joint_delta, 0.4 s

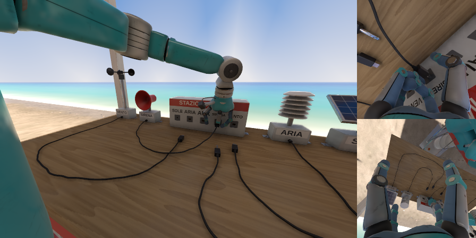R joints 134 53 -81 74 132 -115 -31, 387 -161 490, 0 0 -100, 0 100 0, 126, tips 0 -73 123, 72 0 123, 0 72 123, -72 0 123. L joints 86 48 -89 79 81 -73 -18, 590 264 60, 22 16 -96, -36 93 7, 47, tips 0 45 123, -11 0 99, 0 -15 123, 17 0 78. Torso joints 439. Base. Head 44 17. Camera 144 64 227, 69 66 -30, 69 -72 0

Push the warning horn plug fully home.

R499500500500500501500500 L480531507513549524462499t500499500i495500494m500500500r500500502 E499500
